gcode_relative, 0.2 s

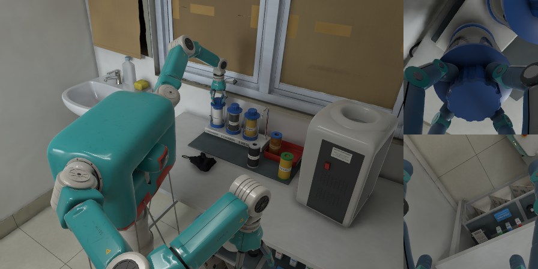R 478 -233 321, 0 0 -100, 0 100 0, 126, tips 0 -73 123, 72 0 123, 0 72 123, -72 0 123. L 110 803 204, 1 1 -100, 93 -36 1, 40, tips 0 28 122, 25 0 123, 0 -26 122, -30 0 122. Base. Camera 549 -751 1020, -27 79 -54, 95 33 0

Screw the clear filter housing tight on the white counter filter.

T2 G91 G1 X0.3 Y-0.1 Z-0.6 A0.3 B0.0 C-25.1 S25.5
T2 M100 (index) -0.2 0.0 1.3
